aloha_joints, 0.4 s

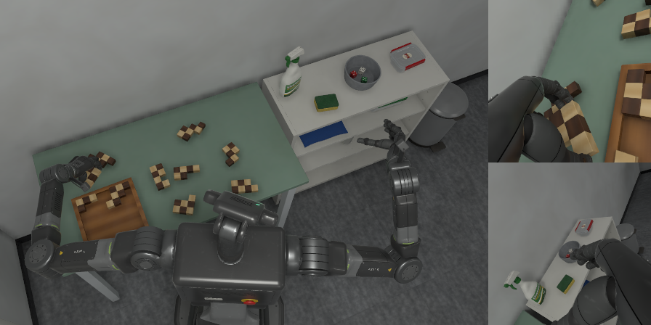R joints 7 62 44 126 -111 84 -87, 400 -421 471, 67 60 -44, 63 -77 -9, 96, tips 15 -12 123, 21 106 124, 4 106 125, -13 107 122, -28 104 102. L joints -19 70 12 85 96 -50 -43, 378 547 81, 1 1 -100, -92 39 -1, 72, tips 15 -3 125, 23 -90 126, 6 -90 125, -10 -43 56, -22 -42 51. Torso joints 356. Base. Camera -327 -10 1661, 45 -1 -89, 4 -100 3
[-0.331, 1.227, 0.216, 1.480, 1.681, -0.875, -0.754, 0.75, 0.015, -0.003, 0.125, 0.023, -0.090, 0.126, 0.006, -0.090, 0.125, -0.010, -0.043, 0.056, -0.022, -0.042, 0.051, 0.126, 1.087, 0.766, 2.198, -1.944, 1.461, -1.526, 1.00, 0.015, -0.012, 0.123, 0.021, 0.106, 0.124, 0.004, 0.106, 0.125, -0.013, 0.107, 0.122, -0.028, 0.104, 0.102, 0.356, 0.000, 0.000, 0.000]

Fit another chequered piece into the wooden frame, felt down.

[-0.523, 1.170, 0.364, 1.709, 1.774, -1.049, -1.084, 0.60, 0.016, -0.020, 0.125, 0.023, -0.081, 0.126, 0.006, -0.083, 0.124, -0.011, -0.043, 0.055, -0.022, -0.042, 0.051, 0.126, 1.088, 0.766, 2.198, -1.944, 1.461, -1.526, 1.00, 0.015, -0.012, 0.123, 0.021, 0.106, 0.124, 0.004, 0.106, 0.125, -0.013, 0.107, 0.122, -0.028, 0.104, 0.102, 0.356, 0.000, 0.000, 0.000]
